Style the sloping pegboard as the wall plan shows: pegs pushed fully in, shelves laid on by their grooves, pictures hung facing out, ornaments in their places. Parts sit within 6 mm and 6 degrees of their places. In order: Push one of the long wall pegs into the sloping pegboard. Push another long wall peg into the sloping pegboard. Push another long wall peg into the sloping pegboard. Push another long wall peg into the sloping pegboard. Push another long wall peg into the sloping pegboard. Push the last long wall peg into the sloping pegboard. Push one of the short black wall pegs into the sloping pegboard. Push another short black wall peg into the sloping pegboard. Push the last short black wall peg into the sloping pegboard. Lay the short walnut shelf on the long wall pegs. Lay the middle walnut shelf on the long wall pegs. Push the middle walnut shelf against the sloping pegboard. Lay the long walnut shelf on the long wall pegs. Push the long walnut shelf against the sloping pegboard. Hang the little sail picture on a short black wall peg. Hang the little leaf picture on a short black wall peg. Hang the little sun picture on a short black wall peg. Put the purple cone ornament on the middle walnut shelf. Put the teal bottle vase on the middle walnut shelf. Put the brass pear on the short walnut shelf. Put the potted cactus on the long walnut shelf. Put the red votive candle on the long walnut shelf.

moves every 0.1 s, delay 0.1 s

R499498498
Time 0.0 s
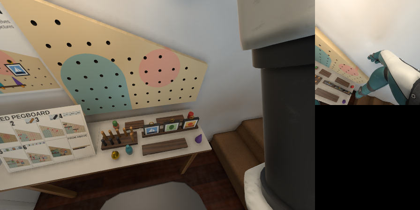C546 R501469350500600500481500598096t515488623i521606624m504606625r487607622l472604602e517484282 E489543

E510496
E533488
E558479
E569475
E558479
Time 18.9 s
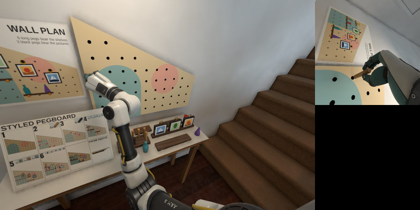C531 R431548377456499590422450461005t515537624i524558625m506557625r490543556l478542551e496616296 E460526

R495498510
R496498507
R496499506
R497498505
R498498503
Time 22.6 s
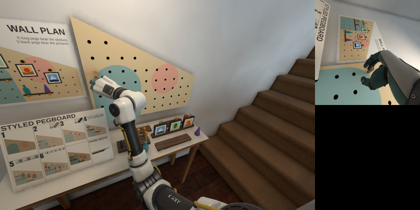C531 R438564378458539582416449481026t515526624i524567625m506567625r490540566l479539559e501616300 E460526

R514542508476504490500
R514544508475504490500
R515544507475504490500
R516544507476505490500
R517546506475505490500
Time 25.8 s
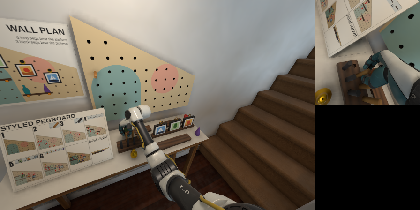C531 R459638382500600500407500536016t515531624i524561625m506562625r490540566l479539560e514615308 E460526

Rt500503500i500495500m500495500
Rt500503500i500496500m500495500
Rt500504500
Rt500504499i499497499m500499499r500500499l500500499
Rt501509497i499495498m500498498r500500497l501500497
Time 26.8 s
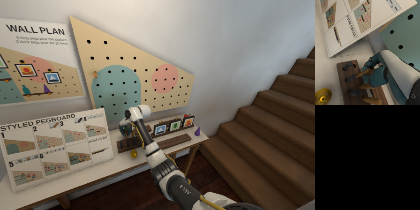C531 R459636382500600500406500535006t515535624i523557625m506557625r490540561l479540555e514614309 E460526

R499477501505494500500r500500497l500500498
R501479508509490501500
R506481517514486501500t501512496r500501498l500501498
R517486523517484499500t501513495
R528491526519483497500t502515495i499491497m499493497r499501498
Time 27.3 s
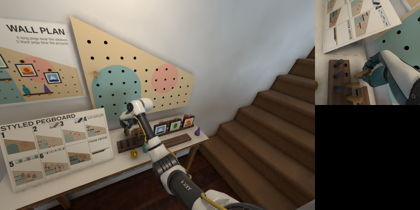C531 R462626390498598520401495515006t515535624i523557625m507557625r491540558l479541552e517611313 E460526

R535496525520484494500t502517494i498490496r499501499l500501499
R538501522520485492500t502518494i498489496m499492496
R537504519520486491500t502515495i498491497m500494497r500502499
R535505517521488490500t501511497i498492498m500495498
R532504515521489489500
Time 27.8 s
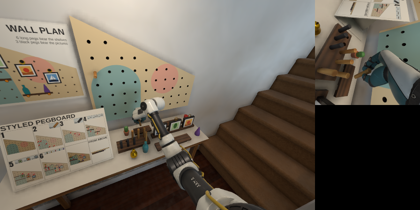C531 R481627403501584554401509488006t515535624i524556626m506556625r490542556l478542551e532611315 E460526

R530503513521489488500i498492497
R529501510521489487500t502513496
R529498508521489487500
R529492505520488487500
R530487502519487487500
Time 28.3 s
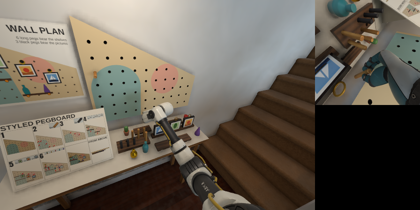C531 R499625410503554584412542476006t515535624i524556626m506556625r490543556l478542551e547613311 E460526

R530483499518487487500
R531480498517486486500
R530480498515485485500
R529482500514485484500
R528486502514486484500
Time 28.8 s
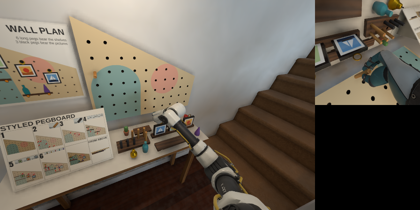C531 R513616411491530595433568472006t515535624i524556626m506556625r490543556l478542551e571604308 E460526

R528491505515486484500
R526497507515486483500
R524503508515486484500
R520507507514486486500
R516508505514486487500
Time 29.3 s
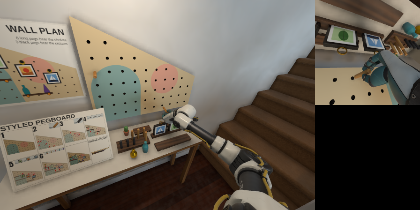C531 R525616415471509595463591480006t515535624i524556626m506556625r490543556l478542551e587590306 E460526

R511506503513488490500
R506503501509492493500
R503501499505495496500
hold
R500498498501500499500
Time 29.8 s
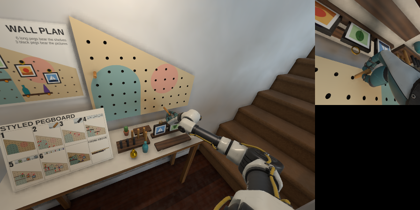C531 R528618416458500591476596489006t515535624i524556626m506556625r490543556l478542551e590587304 E460526

hold
R500498498500500500500
hold
hold
R497497506499501500500
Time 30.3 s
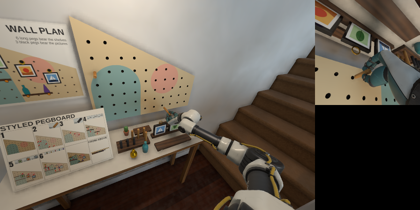C531 R528618416459500591477597489006t515535624i524556626m506556625r490543556l478542551e590587304 E460526

R494496512499501499500
R491497514499501499500
R492497512499501499500
R494497509
R496498507
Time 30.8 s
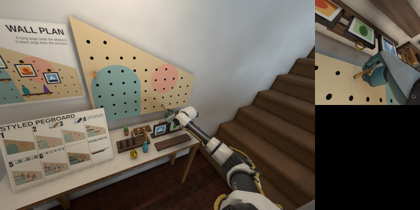C531 R525617423460502592478597488006t515535624i524556626m506556625r490543556l478542551e577599307 E460526

R497498506
R497498506
R497498503m500496498
hold
hold
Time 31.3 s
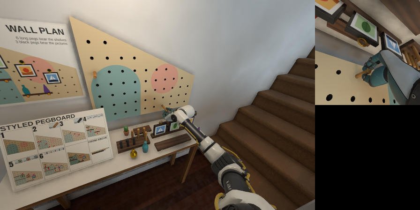C531 R523618426460502592478597488006t515535624i524556626m506556625r490543556l478542551e572602309 E460526

hold
hold
R498497504
R496497509
R494498511
R494498509
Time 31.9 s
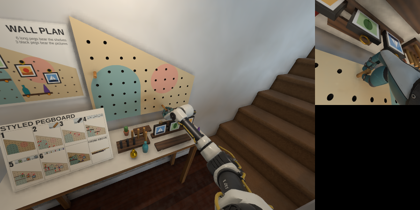C531 R522618429460502592478597488006t515535624i524556626m506556625r490543556l478542551e567603312 E460526

R496498505
hold
Rt502515495i498491497
Rt502516494i498490496m500495498
Rt501513495i498492497m500496498
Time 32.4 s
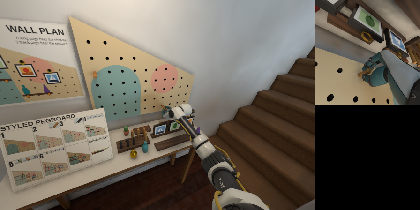C531 R521618431460503592478597488006t515535624i524556625m506556624r490543556l478542551e564604313 E460526

Rt500504499i499497499m500498500
Rt500499500i500501500m500501500
Rt500497500i500504500m500503500
Rt500495500i500505500m500506500
Rt500491500i500511499m500511500r500500503l500499501
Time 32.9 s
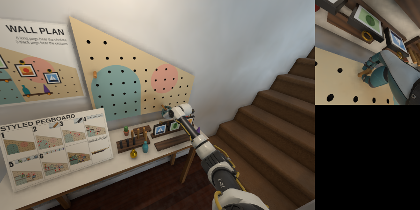C531 R521618431460502592478597488015t515531624i524561625m506561625r490543556l478542551e564604313 E460526

Rt500494501i500509500m500508501r500499504l500498505
Rt500497500i500505500r500498507l500499504
R501498496l500499503
R505498490r500501503l500500502
R509498482r500500502
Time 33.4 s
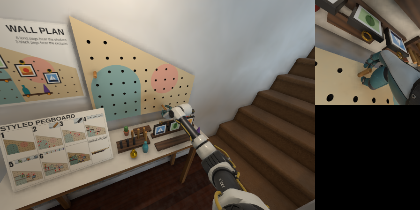C531 R522618430460502592478597488026t515526624i524568625m506567626r490541563l478540556e566603312 E460526

R510497477r500500502l501500502
R509497477499500501500
R505496482496503503500r500499501l500500502
R502495486491507506500l500500502
R498492490487510510500
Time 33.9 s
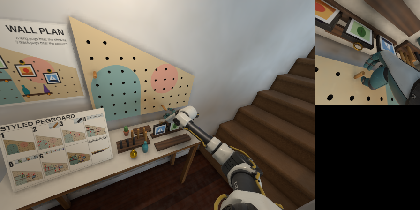C531 R526617420467509594470593481026t515526624i524567625m506567626r490540566l478540559e581596307 E460526

R495488493485513514500
R489488494484515516500
R484491493484516516500
R478494490484516516500
R474497488484515515500
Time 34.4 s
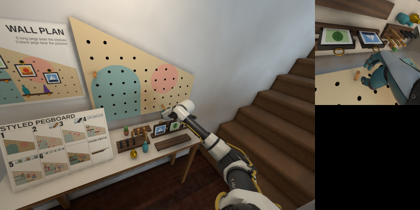C531 R520614416486528595441575469026t515526624i524567625m506567626r490540566l478540560e574599310 E460526

R471500486483515515500
R469502485483516515500
R468502484483516515500
R468503483483516515500
R468503483483516514500
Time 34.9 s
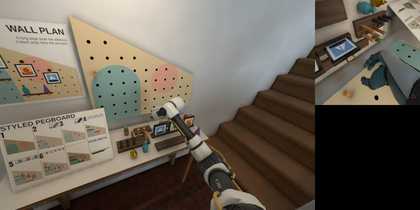C531 R504617408501555583415544472026t515526624i524567625m506567626r490540566l478540560e557608313 E460526

R468504483483516513500
R468504483482516513500
R468505483481516513500
R468504483481516513500
R469504483482516512500
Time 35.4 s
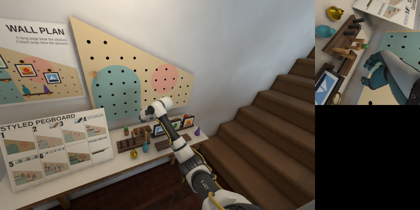C531 R487621399506581559402515489026t515526624i524567625m506567626r490540566l478540560e540612313 E460526

R470504483481516511500
R471504483480516511500
R472504484480516510500
R474504484480516508500
R479502486480516506500
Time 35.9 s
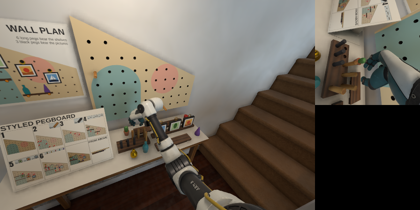C531 R472625390502597524402497518026t515526624i524567625m506567626r490540566l478540560e526613312 E460526

R485501489481514504500
R492500493485510502500
R497499496490507501500
R499498498495504500500
hold
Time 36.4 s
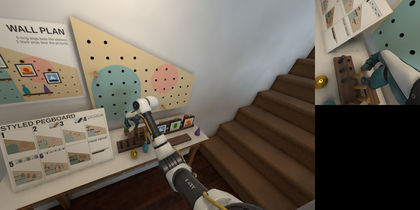C531 R468626386500600500406500535026t515526624i524567625m506567626r490540566l478540560e521610314 E460526

hold
hold
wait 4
R501507499
R501515500
R501519499
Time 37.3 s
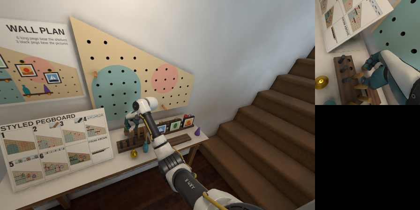C531 R468630386500600500406500535026t515526624i524567625m506567626r490540566l478540560e521612313 E460526

R500518499
R500517499
R500515498
R500508498
hold
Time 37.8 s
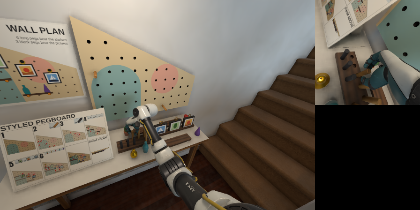C531 R468639386500600500406500535026t515526624i524567625m506567626r490540566l478540560e522614311 E460526

hold
Rt500504500i500495500m500495500
hold
Rt500504500i500495500m500494500
Rt500503500i500495500m500494500
Rt500503500i500495500m500494500
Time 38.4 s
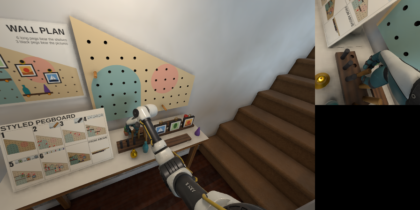C531 R468639386500600500406500535014t515531624i524560625m506559626r490540566l478540560e522614311 E460526

Rt500503501i500495500
Rt500504500i500496500
Rt500501500i500499500
Rt501507498i499497499m500496498l501500499
Rt501514495i498493497m500492496r500500497l500500497
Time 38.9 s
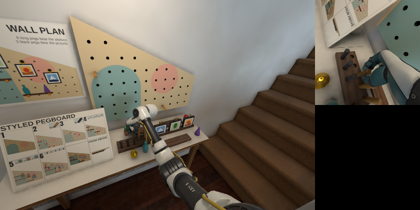C531 R468639386500600500406500535008t515534624i524557626m506556625r490540566l479540559e522614311 E460526

R499496499t502519493i498490496m499490495l501500497
R499487499r500500497
R499477498501500501500t502518493i498490496r500500497l501501498
R498468498506500503500l500500498
R496463499511499504500t501517494i498489496r500500497l500500498
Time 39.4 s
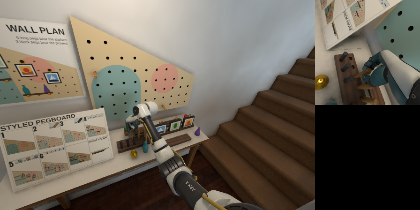C531 R467631386498600504406497535005t516536623i524557625m505554624r490540561l479540555e523613312 E460526

R492456499517499507500r500500497l500500498
R487449499521499509500
R485446499523499510500m501493497r500501498l500501498
R484444498525499512500
R485445497525499512500
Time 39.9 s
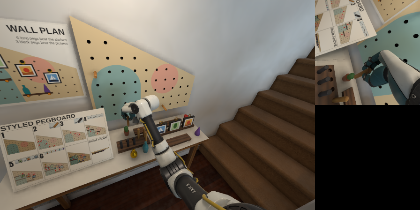C531 R460604388482590541409469527004t516536624i525557625m506554625r490540558l479541552e523616309 E460526

R485447495525499512500r499501499l500501499
R486447494525499512500
R488447492525499512500
R489447491525499512500t500515495m499494497r500501499l500500499
R490449490525500512500
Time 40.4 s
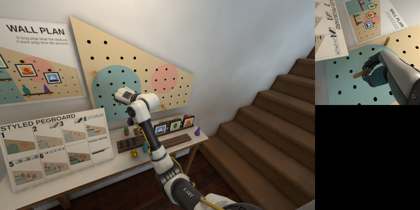C531 R452572386463552577420441502004t515536624i525557625m506554625r490542556l478542551e518618306 E460526

R492450488524500513500
R493452487524500513500
R495460487523501512500t501515495r500501500
R496468488521502511500
R497479490517502508500
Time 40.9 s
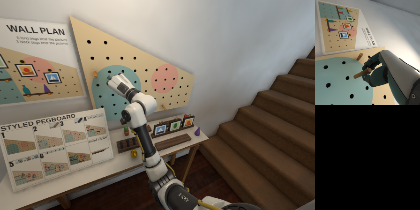C531 R449551381458512590432430478004t515536624i525557625m505554625r490543556l478542551e512621300 E460526

R499490493512501506500t501514495
R500496496506500503500t501511496i497491496m500496498
Rt501509497i497492497m501497499
R500498498501500500500
Rt501511497i498491497
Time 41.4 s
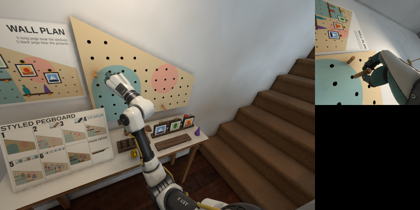C531 R449548380459500591436429471005t515535624i524557625m506554625r490543556l478542551e512622298 E460526

Rt501512496m500496498
hold
Rt501511496
R498499503501500501500
R494499510503499502500
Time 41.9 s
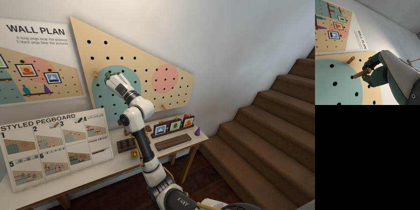C531 R449548380459499591436429470005t516535624i524557626m506554625r490543556l478542551e512622298 E460526

R493499514504499502500
R493499515504499501500
R494499512503499501500
R495498509
R496497507
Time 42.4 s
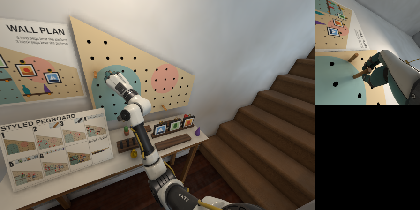C531 R445548388457493590439429465005t516535624i524557626m506554625r490543556l478542551e513620302 E460526

R496498506
R497499504
hold
hold
hold
Ri497490496
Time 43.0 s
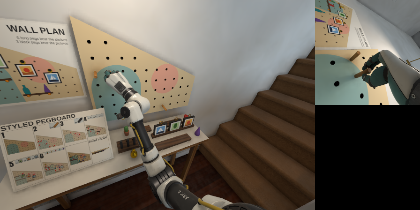C531 R444548390457493590439429465005t516535624i524557626m506554625r490543556l478542551e512618304 E460526

R499498499
R497498504
R496498508
R495498510
R495498509
R497498505
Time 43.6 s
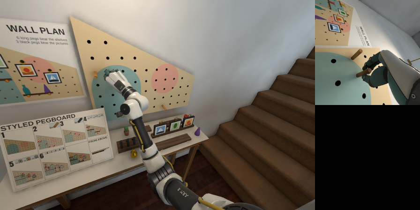C531 R442548395457493590439429465005t516535624i524557625m506554625r490543556l478542551e511616306 E460526

hold
Rt500513496m500497499
Rt500512496
Rt500509497i498492497m500498499
Rt500503499i499497499m500499499
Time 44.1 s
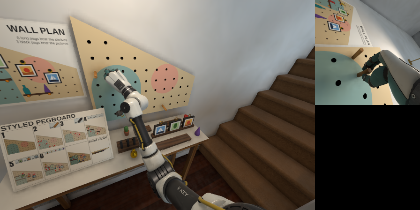C531 R442548395457493590439429465005t515535624i524557625m506554625r490543556l478542551e511615307 E460526

Rt500499500i500501500m500501500
Rt500497500i500503500m500503500
Rt500495500i500505500m500505500
Rt500491500i500510499m500514500r500499502l501498504
Rt500495500m500515500r500498506l500499503
